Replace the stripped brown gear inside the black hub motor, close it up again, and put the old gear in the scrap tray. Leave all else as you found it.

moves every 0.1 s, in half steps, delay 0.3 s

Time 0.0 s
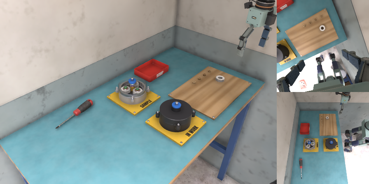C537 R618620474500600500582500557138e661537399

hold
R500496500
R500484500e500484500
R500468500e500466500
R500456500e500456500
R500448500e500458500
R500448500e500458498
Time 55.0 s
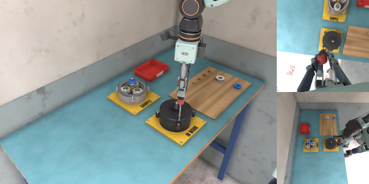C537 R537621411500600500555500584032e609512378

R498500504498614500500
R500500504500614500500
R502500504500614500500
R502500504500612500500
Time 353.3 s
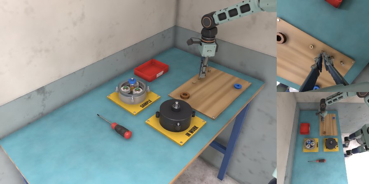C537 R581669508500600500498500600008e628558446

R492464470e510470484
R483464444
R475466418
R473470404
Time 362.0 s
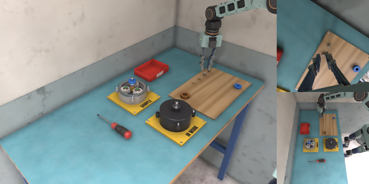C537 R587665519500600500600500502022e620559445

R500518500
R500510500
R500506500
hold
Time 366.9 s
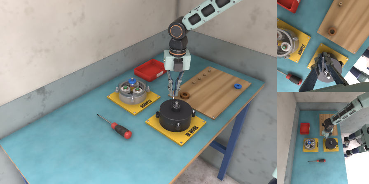C537 R537655450500600500600500502008e597532414

R500512500
R498510500
R500506500
hold
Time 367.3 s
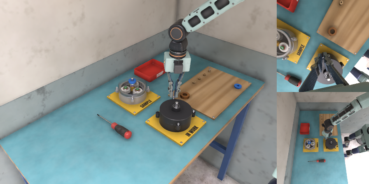C537 R537657450500600500600500502008e596533414

R500500500
hold
hold
R500502500
R500506500
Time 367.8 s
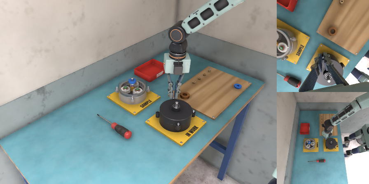C537 R537658450500600500600500502008e596533415

R500510500
R500512500
R500510500
R500508500
hold
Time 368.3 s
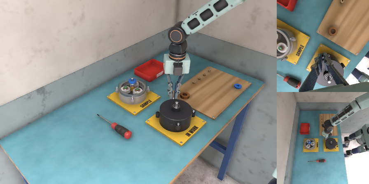C537 R537659450500600500600500502008e596534415

hold
R500500502500500500514
hold
hold
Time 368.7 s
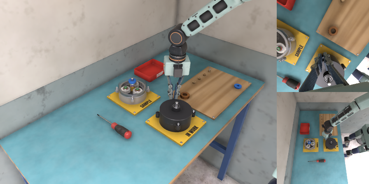C537 R537661450500600500600500502008e595534415

hold
hold
hold
R500492498e508496504
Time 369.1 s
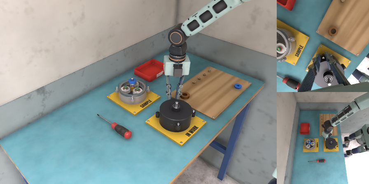C537 R537661450500600500600500502022e595535415

R500482500
R502468504500498500500
R508458510500494500500
R524460532500482500500
R542470554500468500500
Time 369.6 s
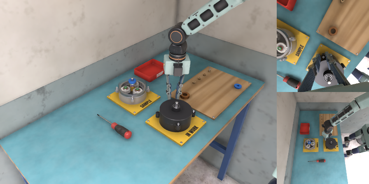C537 R537658450500600500600500502022e597533415

R555484572500458500500
R563490583500450500500
R567498587500448500500
R569502589500446500500
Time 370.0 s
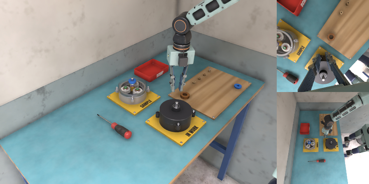C537 R544651459500600500598500520022e605531418

R567506589500446498500e548532550
R567510589500448498500e546538550
R569516589500446500500
R565518587500446500500
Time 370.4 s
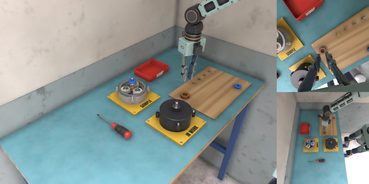C537 R558650478500600500583501556022e615536428

R565522585502448500500
R563526583502450500500
R563528583502450500500
R565532585502450500500
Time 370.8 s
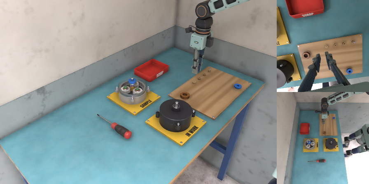C537 R572653497500600499555501584022e624546438

R563536581502450500500
R555534574500454500500
R541526556502466498500
R524518534502480498500
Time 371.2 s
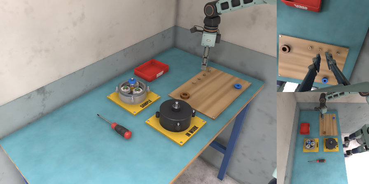C537 R586660515500600499520501598022e630560446

R510508514502490500500
hold
hold
hold
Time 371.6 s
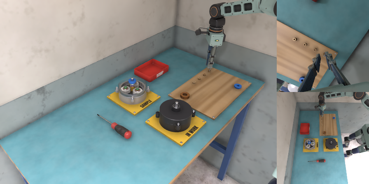C537 R594665526500600499498501600022e631569450

hold
hold
hold
R500504500
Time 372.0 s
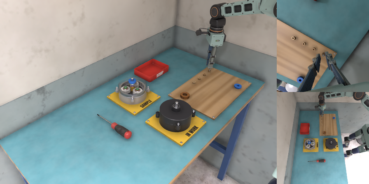C537 R594665526500600500498500600022e631569450

R500508502
R500516502
R500520500
R500518500
R500510500
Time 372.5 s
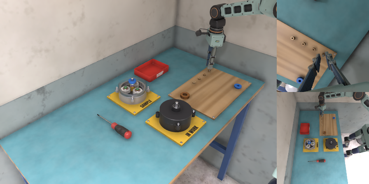C537 R594667526500600500498500600022e630570450

R498504502
hold
hold
R500500500500500500478
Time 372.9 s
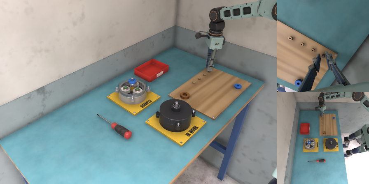C537 R594670526500600500498500600022e630571451

hold
hold
hold
hold
hold
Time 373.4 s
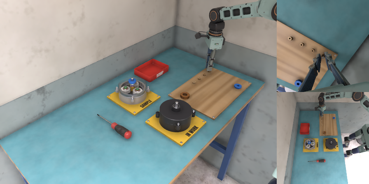C537 R594670526500600500498500600009e630572451

hold
hold
R500494500
R500488500
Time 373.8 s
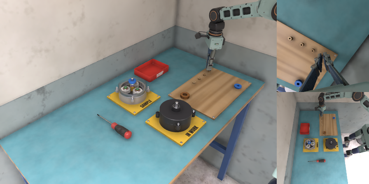C537 R594670526500600500498500600008e630572451

R500478500
R498468498
R492462488
R482462474e506466490
R466466454
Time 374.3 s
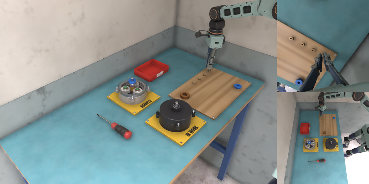C537 R594666526500600500498500600008e630569450

R449468436
R439470425
R437472421
R433476419
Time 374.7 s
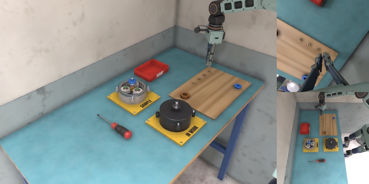C537 R589659519500600500498500600008e631558446

R435478419
R433480415e480462470
R433482417e478468472
R433484417e472470472
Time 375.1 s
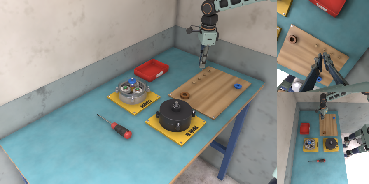C537 R575653502500600500498500600008e626546439

R433484419e470472472
R433484419e470476472
R433484417e468478472
R433486415e466480472
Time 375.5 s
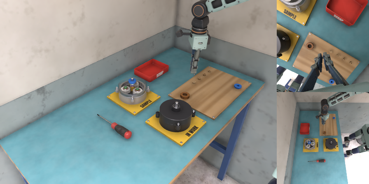C537 R560649484500600500498500600008e621539432

R433486417e464484472
R433484419e464488472
R433484417e464490474
R435486417e462492474
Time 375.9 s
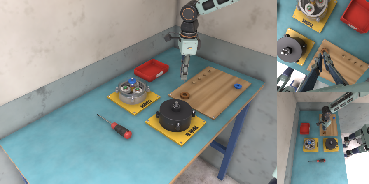C537 R546645465500600500498500600008e613535426

R433488417e460496474
R435500421e456504478
R439516425e454510484
R449540438
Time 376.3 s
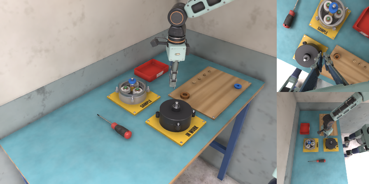C537 R531642447500600500498500600008e604533420

R464556454
R478552474
R490536486
R498518496
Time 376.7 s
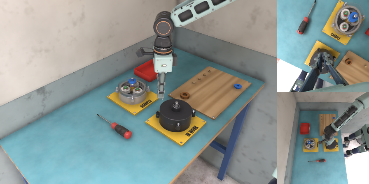C537 R519648432501600500498500600008e594537418

R500506500
hold
hold
hold
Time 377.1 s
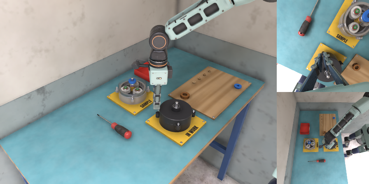C537 R517654430500600500498500600008e592539418

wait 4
R500502500
R500504500
R500508500
R498510500
R500512500
R500512500
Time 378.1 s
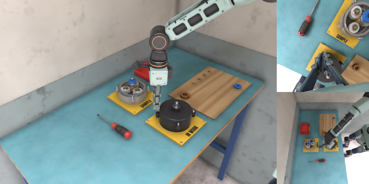C537 R517655430500600500498500600008e592539418

R500510500
R500506500
hold
hold
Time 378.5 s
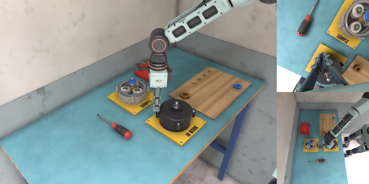C537 R517658430500600500498500600008e591541419

R500502500
R500506500
R500510500
R500512500
R500510500
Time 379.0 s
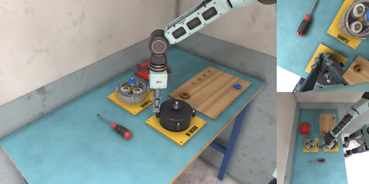C537 R517658430500600500498500600008e590541419

R500508500
hold
R500502502
hold
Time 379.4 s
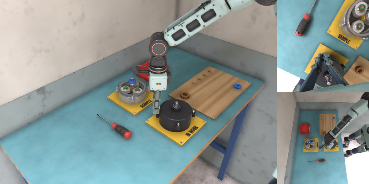C537 R517661430500600499498501600008e590542419

hold
R500502502500500500514
hold
hold
hold
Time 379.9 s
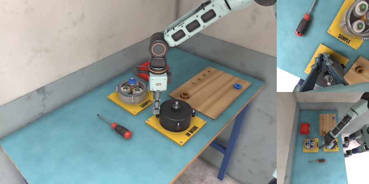C537 R517661430500600499498501600007e590542419

hold
hold
hold
hold
R500492500
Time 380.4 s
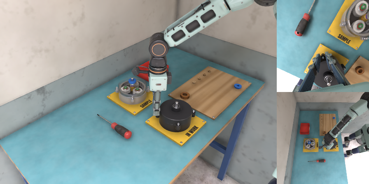C537 R517661430500600499498501600022e590542420

R500480500
R502462500502498498500
R508448502506494496535
R520430506514480488500
R532420512524466478500
R536426518534454470500e496468454
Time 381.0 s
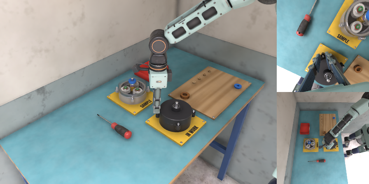C537 R518655430501600501497499600022e592538417

R536442524540446466500
R526464530542440466500
R514482530542440466500
R498496526542440470500
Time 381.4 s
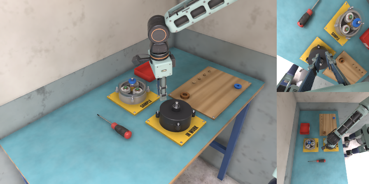C537 R524640433514597522469483593032e592531408

R482500520542436472500
R466508510542436474500
R454520502540438478500
R442532489538436480500e452530478
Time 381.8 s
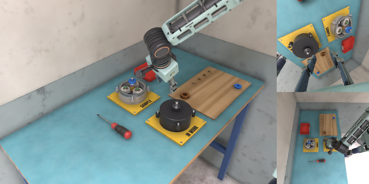C537 R526636439517580557427471561057e586530399

R436540475538436482500e448538478
R428546457536434484500e442546473
R423550443534434486500e444550471
R423560427532434488500e440558469
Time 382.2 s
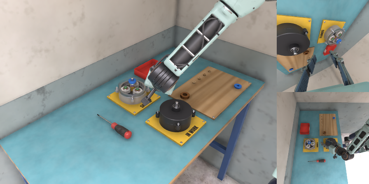C537 R515641438494558581404475511057e576536394

R427568417530436490500e440566467
R435572413526440492500
R447572414520446494500
R465552434514462496500
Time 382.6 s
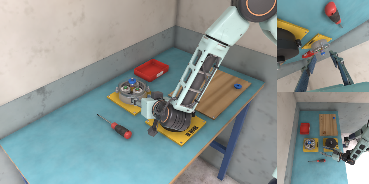C537 R499652425459540582409488461057e563548387

R480538454508476498500
R492516480504488500500
R498506496
hold
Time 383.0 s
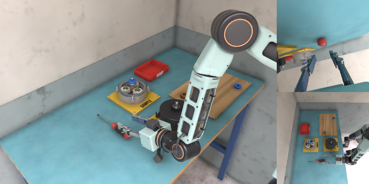C537 R490665409435531569427500431057e555560380

hold
hold
hold
hold
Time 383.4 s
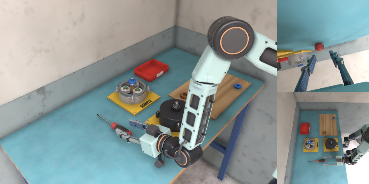C537 R489667408432530567430500429057e554561380

R500504502
R498510504
R496520508500498500500
R496528512500496500500
R494530514
R492524512500498500500
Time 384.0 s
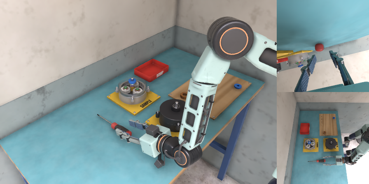C537 R489668408432530567430500429057e554563381

R490520512
R492514510
R494508506
R496506502
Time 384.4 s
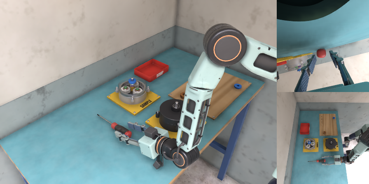C537 R487674411431530566431500428057e552568382

R498502502
hold
R500500500498500500460
R500500500498500500460
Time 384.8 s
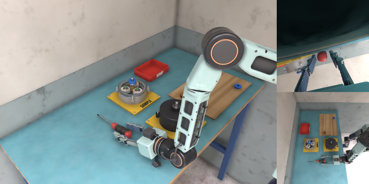C537 R486676412431530566431500428057e552569382

R498500500500500500460
R500500500500500500460
R500500500500500500466
hold
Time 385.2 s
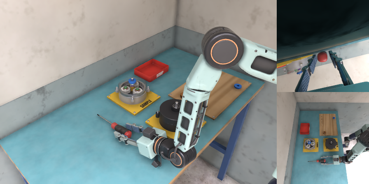C537 R486676413431531565431500428041e552569383

hold
hold
R500490500e504492508
R502478504502500498500
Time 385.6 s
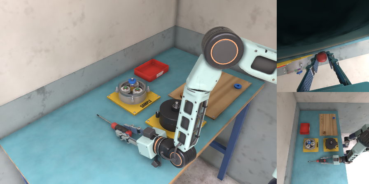C537 R486676413431531565431500427033e552569383

R510456520504506496500
R520438540508514494500
R533422568514526490500
R545418588518534484500
